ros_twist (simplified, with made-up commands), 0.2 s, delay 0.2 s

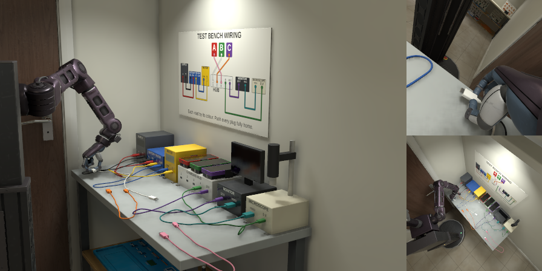R 328 -325 28, -8 -2 -100, -27 96 0, 1, tips 14 30 89, 15 49 91, 5 37 53, -8 35 47, -18 35 43. Base. Camera -1525 -299 523, 95 -25 -19, -25 -97 0

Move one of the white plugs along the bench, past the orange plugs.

twist: {linear: {x: -0.001, y: 0.002, z: -0.001}, angular: {x: 0.00, y: 0.00, z: 0.00}}
gripper: {position: 0.000}
thumb: {thumb_x: 0.007, thumb_y: 0.003, thumb_z: -0.002}
index: {index_x: 0.002, index_y: -0.004, index_z: -0.009}
middle: {middle_x: 0.000, middle_y: 0.005, middle_z: 0.000}
ring: {ring_x: 0.001, ring_y: 0.009, ring_z: -0.009}
little: {little_x: 0.000, little_y: 0.000, little_z: 0.000}
cmd_vel: {linear: {x: 0.000, y: 0.000}, angular: {z: 0.00}}
